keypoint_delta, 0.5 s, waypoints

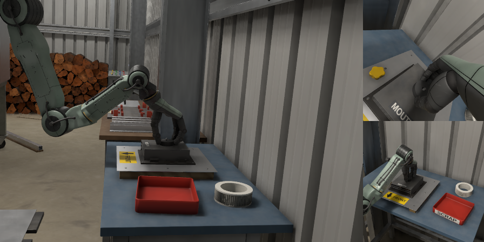R -36 331 1385, 0 100 0, 90 0 44, 41, tips 20 29 148, 27 89 150, 5 89 149, -16 83 146. Base. Camera 401, 1 18 98, 100 -7 0

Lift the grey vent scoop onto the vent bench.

R500430530513500506487500494t504536488i499475494m501488497r500501500 B500500501
